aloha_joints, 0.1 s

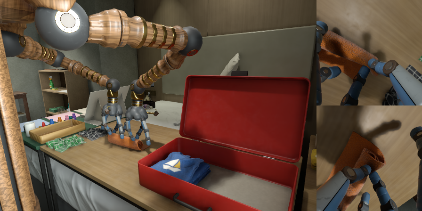R joints 17 88 -120 102 91 -61 -89, 544 21 73, -14 2 -99, -98 15 14, 1, tips 0 -8 180, 115 0 177, 0 13 182, -130 0 171. L joints 48 84 -118 115 78 -71 62, 522 204 75, -13 2 -99, -98 14 14, 2, tips 0 10 181, 116 0 177, 0 -11 181, -116 0 177. Torso joints 396. Base. Camera -184 -768 502, 75 63 -23, 64 -77 -4
[0.838, 1.462, -2.061, 2.011, 1.367, -1.246, 1.077, 0.01, 0.000, 0.010, 0.181, 0.116, 0.000, 0.177, 0.000, -0.011, 0.181, -0.116, 0.000, 0.177, 0.305, 1.544, -2.095, 1.774, 1.581, -1.059, -1.553, 0.01, 0.000, -0.008, 0.180, 0.115, 0.000, 0.177, 0.000, 0.013, 0.182, -0.130, 0.000, 0.171, 0.396, 0.000, 0.000, 0.000]

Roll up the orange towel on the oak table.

[0.829, 1.458, -2.054, 1.984, 1.402, -1.257, 1.048, 0.00, 0.000, -0.007, 0.171, 0.116, 0.000, 0.177, 0.000, 0.012, 0.166, -0.116, 0.000, 0.177, 0.306, 1.533, -2.085, 1.743, 1.616, -1.076, -1.596, 0.00, 0.000, 0.008, 0.171, 0.115, 0.000, 0.178, 0.000, -0.012, 0.167, -0.129, 0.000, 0.171, 0.396, 0.000, 0.000, 0.000]
